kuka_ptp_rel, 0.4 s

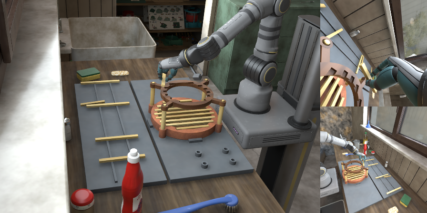R joints -19 -7 1 127 -66 50 73, 444 -4 194, 6 -44 -90, 93 -30 21, 2, tips 13 27 105, 13 48 106, 5 37 57. Torso joints 538. Base. Camera 793 1138 779, -25 -82 -51, -97 25 6

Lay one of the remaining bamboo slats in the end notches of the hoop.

PTP_REL {A1 -0.25, A2 4.28, A3 1.66, A4 -3.85, A5 4.03, A6 13.78, A7 9.25}
GRIP(0.5)
